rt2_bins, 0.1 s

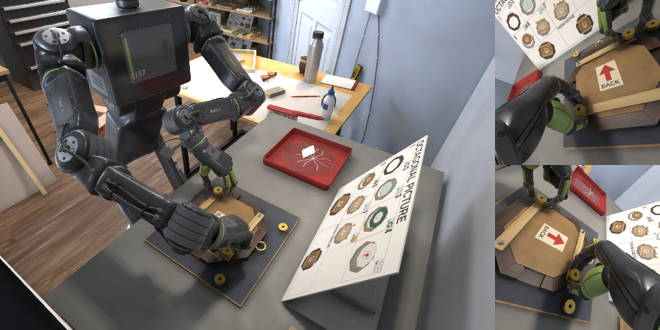R 597 -182 53, 0 0 -100, -3 100 0, 28, tips 15 25 124, 24 68 125, 6 68 126, -10 40 66, -21 39 59. L 436 -62 54, 1 0 -100, -91 -42 0, 27, tips 15 -26 124, 23 -68 125, 6 -69 125, -10 -40 66, -21 -39 59. Base. Camera 879 -453 632, -50 59 -64, 74 67 4

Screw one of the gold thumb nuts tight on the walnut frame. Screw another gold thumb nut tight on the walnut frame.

0 128 128 128 128 128 128 200 128 131 128 128 126 128 128 125 128 128 128 128 128 128 128 128 128 128 128 128 128 198 128 125 128 128 131 128 127 131 128 128 128 128 128 128 128 128 128 128
